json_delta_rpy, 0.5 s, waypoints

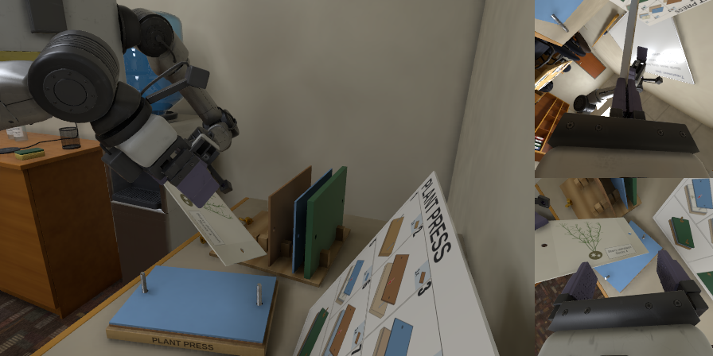R 560 45 245, -3 62 -79, 100 2 -2, 94. L 376 161 191, 83 -56 -5, 41 53 74, 2. Base. Camera 959 -150 392, -72 62 -32, 65 76 0

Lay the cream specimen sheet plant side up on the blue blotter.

{"right": {"position": {"x": 0.3, "y": 0.1, "z": 0.2}}, "left": {"position": {"x": 23.0, "y": -84.3, "z": -44.4}, "rotation": {"roll": 28.6, "pitch": -15.3, "yaw": 7.9}, "grip": 0.00}, "base": {"forward": 0.1, "left": 0.0, "turn_left": 0.0}}
